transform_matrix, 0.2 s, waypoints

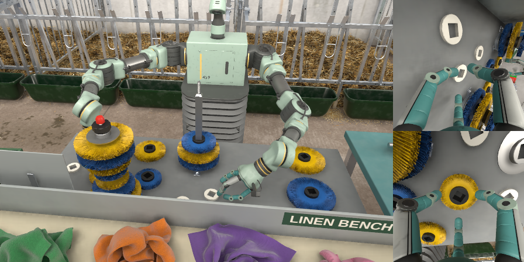R 597 -401 70, 0 0 -100, -62 -79 0, 74, tips 0 -45 147, 39 22 147, -39 23 147. L 675 70 43, 12 -71 -69, 52 -55 65, 57, tips 0 28 146, 7 -4 147, -63 -37 147. Base. Camera 1411 49 807, -82 -9 -57, -11 99 0
right matrix: 0.788 -0.615 -0.002 0.597 -0.615 -0.788 -0.001 -0.401 -0.001 0.001 -1.000 0.070; gripper: 0.074; thumb: 0.000 -0.045 0.147; index: 0.039 0.022 0.147; middle: -0.039 0.023 0.147
left matrix: 0.843 0.524 0.124 0.675 0.444 -0.547 -0.709 0.070 -0.304 0.653 -0.694 0.043; gripper: 0.057; thumb: 0.000 0.028 0.146; index: 0.007 -0.004 0.147; middle: -0.063 -0.037 0.147
base: 0.000 0.000 0.000

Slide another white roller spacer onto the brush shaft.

right matrix: 0.788 -0.615 -0.002 0.598 -0.615 -0.788 0.000 -0.402 -0.001 0.001 -1.000 0.071; index: 0.039 0.022 0.146
left matrix: 0.837 0.537 0.107 0.683 0.441 -0.545 -0.713 0.029 -0.325 0.644 -0.693 0.018; index: 0.007 -0.004 0.146; middle: -0.063 -0.036 0.147
base: 0.000 0.001 0.000
